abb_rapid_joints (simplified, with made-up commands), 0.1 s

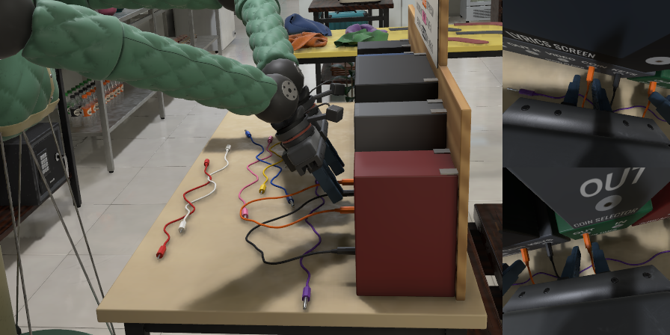R joints 100 53 -121 100 -118 48 -117, 884 -356 84, 50 0 -87, -1 -100 0, 23. L joints 89 5 -106 81 59 -69 87, 883 -204 83, 50 1 -86, 2 -100 0, 23. Torso joints 684. Base. Camera 945 -1605 567, -16 93 -32, 99 15 -7
T_ROB_R: MoveAbsJ [99.6,52.6,-120.7,100.3,-117.7,48.1,-117.2], v10, fine, tool0;
T_ROB_R: g_MoveTo 22.8;
T_ROB_L: MoveAbsJ [89.0,5.0,-106.4,80.7,59.5,-69.0,87.5], v10, fine, tool0;
T_ROB_L: g_MoveTo 22.9;
Set_torso [683.8];
Set_base [0.0,0.0,0.0];

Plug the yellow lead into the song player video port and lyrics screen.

T_ROB_R: MoveAbsJ [100.2,52.3,-120.0,104.2,-121.0,53.9,-106.8], v200, fine, tool0;
T_ROB_L: MoveAbsJ [90.5,8.8,-106.9,87.0,59.3,-73.0,94.8], v300, fine, tool0;
Set_torso [682.3];
Set_base [-0.1,0.0,0.0];
